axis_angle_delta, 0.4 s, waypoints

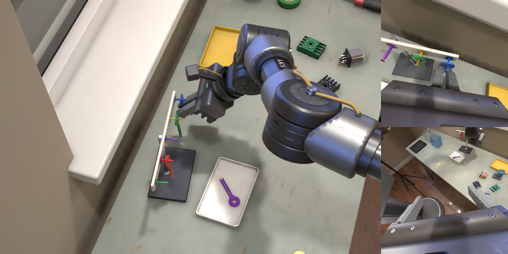R 463 0 376, -12 72 -68, 99 16 -1, 110. L 696 539 114, 40 55 -73, 81 -59 0, 8. Camera -34 809 1191, 52 -20 -83, -43 -90 -6

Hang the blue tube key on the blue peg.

right position: 0.0 0.0 0.0
left position: 0.0 0.0 0.0; gripper: 2.9
